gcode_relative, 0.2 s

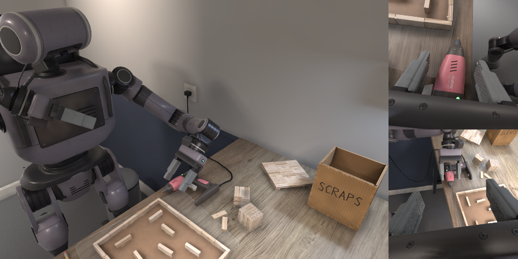R 362 -44 303, 31 78 -54, 93 -14 33, 94. L 458 169 30, -4 -73 -68, -100 5 0, 68. Camera 968 -277 612, -60 63 -49, 72 69 0

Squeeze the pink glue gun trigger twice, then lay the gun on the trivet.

T2 G91 G1 X-0.3 Y-1.0 Z-1.0
